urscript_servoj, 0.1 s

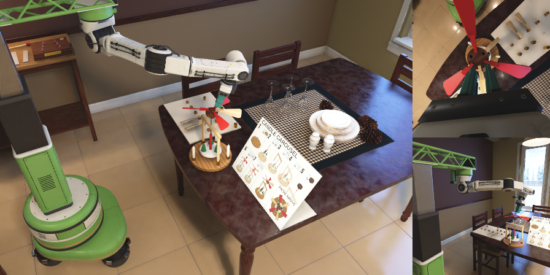R joints 76 95 -108 64 -71 92 -158, 720 -362 335, -24 18 -95, 59 81 0, 21. Torso joints 552. Base. Camera 30 -1498 1264, 37 67 -65, 88 -48 0
servoj([1.3271, 1.6557, -1.8839, 1.1252, -1.2406, 1.6135, -2.7623])
rq_move(199)
set_torso([0.552])
set_base([0.000, 0.000, 0.0000])

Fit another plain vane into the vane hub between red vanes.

servoj([1.3699, 1.7025, -1.8699, 1.2595, -1.1618, 1.5761, -2.4964])
set_torso([0.550])
set_base([0.000, 0.000, 0.0001])
